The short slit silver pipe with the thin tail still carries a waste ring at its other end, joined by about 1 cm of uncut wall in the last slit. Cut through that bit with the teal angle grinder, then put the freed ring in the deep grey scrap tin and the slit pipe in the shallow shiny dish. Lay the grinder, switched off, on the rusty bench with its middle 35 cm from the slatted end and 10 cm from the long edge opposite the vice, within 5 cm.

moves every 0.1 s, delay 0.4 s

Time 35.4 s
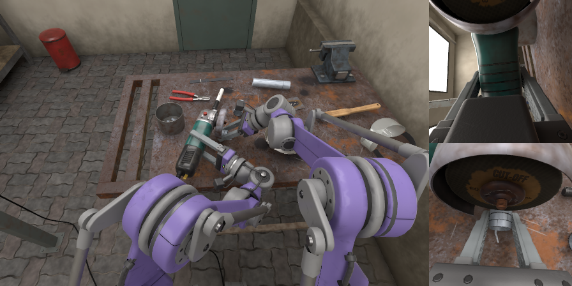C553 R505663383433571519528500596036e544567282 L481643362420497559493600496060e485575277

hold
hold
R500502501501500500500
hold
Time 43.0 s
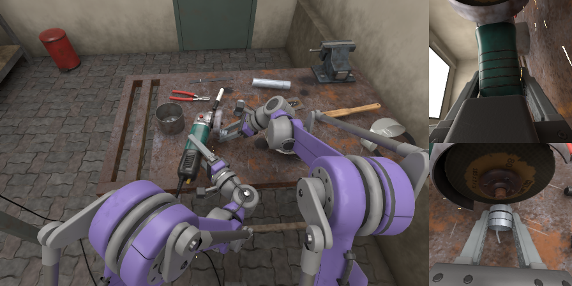C553 R504664382433571519528500596035e544568283 L480644360438501578497600496060e479568271

hold
hold
hold
hold
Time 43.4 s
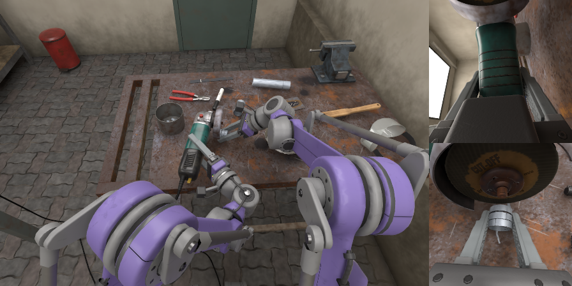C554 R510667382433571519527501596035e549571283 L485646360438501578497600496060e485571270

hold
L500497500
hold
hold
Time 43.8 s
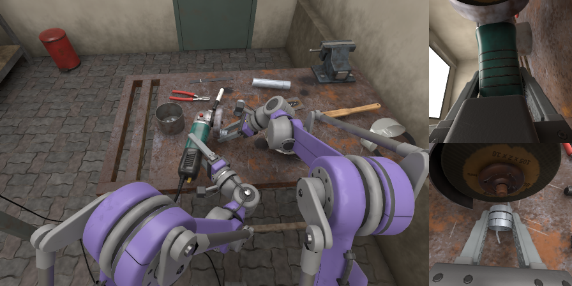C554 R510667383433571519527500596035e549571283 L485646360438501578497600496060e484570270

L500497500502503500500
L500497500502506500500
L500497500502507500500
L501497501501506500500
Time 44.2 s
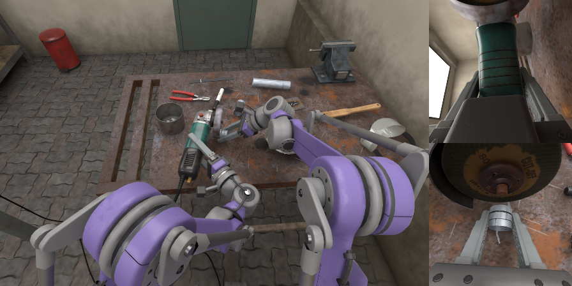C553 R504664382433571519528500596035e544568283 L480643360438501578497600496060e479567269

L501499501501503500500
L500500500
L500501500
L500500500
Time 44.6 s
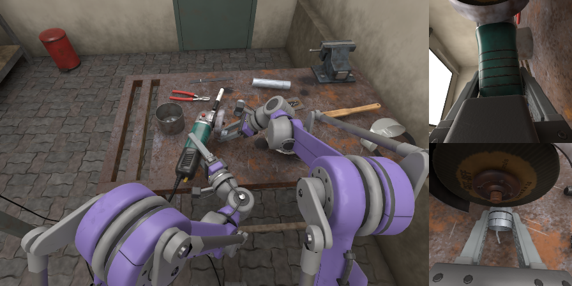C553 R504664382433571519528500596035e544568283 L480642360446500584496600497060e477566268

hold
L500498499
hold
L501498499
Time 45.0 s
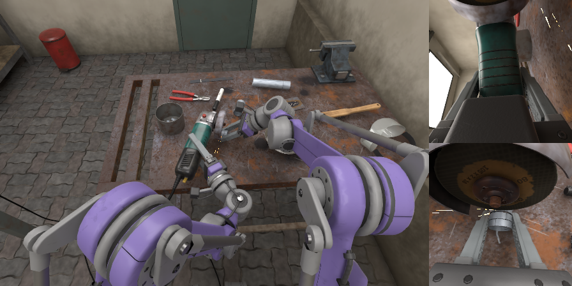C554 R510667383433571519527500596035e549571283 L486647360446500584496600498060e483570270

hold
hold
hold
hold
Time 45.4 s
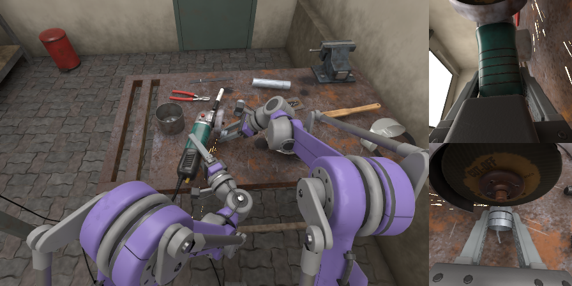C553 R505664382433572519528500596035e544568283 L480644360446500584496600498060e478567270

L501498499
L501497499501501500500
L501494500
L500492500
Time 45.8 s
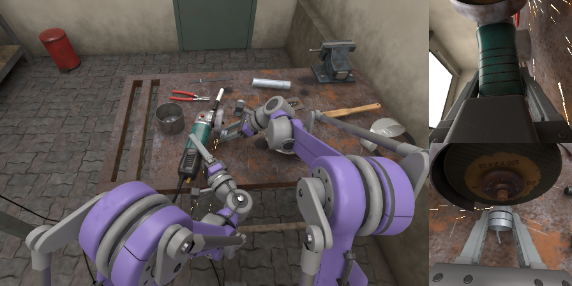C553 R504664382433572519528500596035e544568283 L480644360446500584496600497060e478567270

L500493500
hold
hold
hold
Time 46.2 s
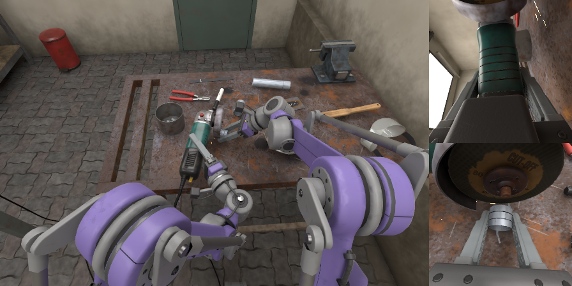C553 R504664382433572519528500596035e544568283 L480643360446500584496600497060e477566268

hold
hold
hold
hold
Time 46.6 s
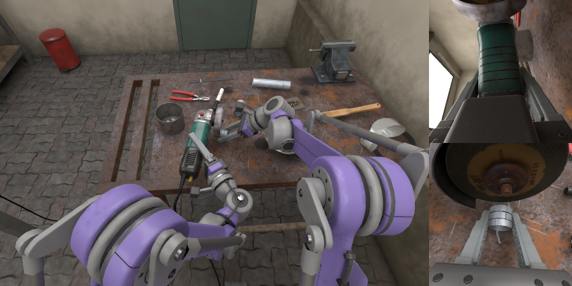C553 R504664382433572519528500596035e544568283 L481642360446500584496600497060e477566268

hold
hold
hold
hold
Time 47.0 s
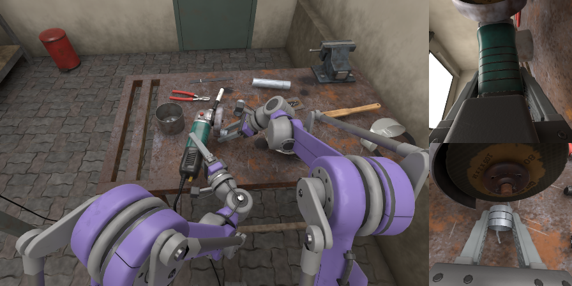C553 R504664382433572519528500596035e544568283 L481642360446500584496600497060e477566268

hold
hold
hold
hold
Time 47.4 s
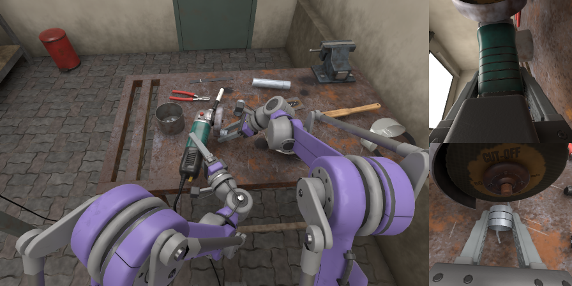C553 R504664382433572519528500596035e544568283 L481642360446500584496600497060e477566268

hold
hold
hold
hold
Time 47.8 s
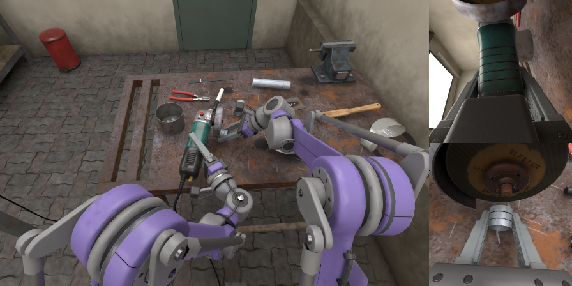C553 R504664382433572519528500596035e544568283 L481642360446500584496600497060e477566268

hold
hold
hold
hold
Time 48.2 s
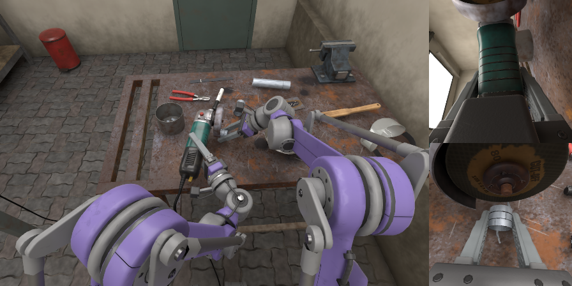C553 R504664382433572519528500596035e544568283 L481642360446500584496600497060e477566268

hold
hold
hold
hold
